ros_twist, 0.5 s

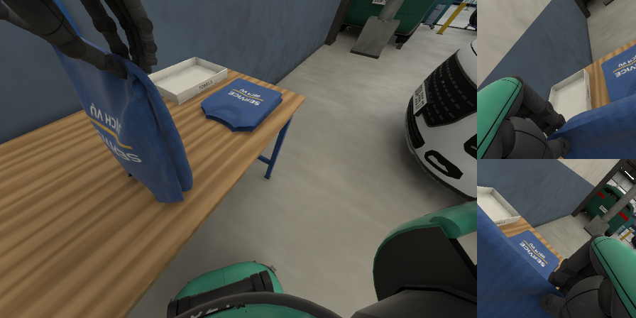R 410 61 356, 32 -18 -93, 81 -46 37, 1, tips 19 35 124, 21 53 126, 2 49 126, -13 47 122, -28 49 109. L 570 199 357, 30 -22 -93, -75 55 -37, 3, tips 14 -34 124, 22 -52 126, 3 -52 126, -13 -49 122, -28 -49 110. Base. Head -15 42. Camera 152 -20 447, 59 -19 -78, -26 -97 5

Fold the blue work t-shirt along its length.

right_twist: {linear: {x: 0.001, y: -0.001, z: 0.000}, angular: {x: 0.00, y: 0.00, z: 0.00}}
right_gripper: {position: 0.000}
right_thumb: {thumb_x: 0.000, thumb_y: 0.000, thumb_z: 0.000}
right_index: {index_x: 0.000, index_y: 0.000, index_z: 0.000}
right_middle: {middle_x: 0.000, middle_y: 0.000, middle_z: 0.000}
right_ring: {ring_x: 0.000, ring_y: 0.000, ring_z: 0.000}
right_little: {little_x: 0.000, little_y: 0.000, little_z: 0.000}
left_twist: {linear: {x: 0.001, y: -0.002, z: 0.000}, angular: {x: 0.00, y: 0.00, z: 0.00}}
left_gripper: {position: 0.000}
left_thumb: {thumb_x: 0.000, thumb_y: 0.000, thumb_z: 0.000}
left_index: {index_x: 0.000, index_y: 0.000, index_z: 0.000}
left_middle: {middle_x: 0.000, middle_y: 0.000, middle_z: 0.000}
left_ring: {ring_x: 0.000, ring_y: 0.000, ring_z: 0.000}
left_little: {little_x: 0.000, little_y: 0.000, little_z: 0.000}
cmd_vel: {linear: {x: 0.144, y: -0.171}, angular: {z: 0.005}}
head: {pan: 0.00, tilt: 0.00}
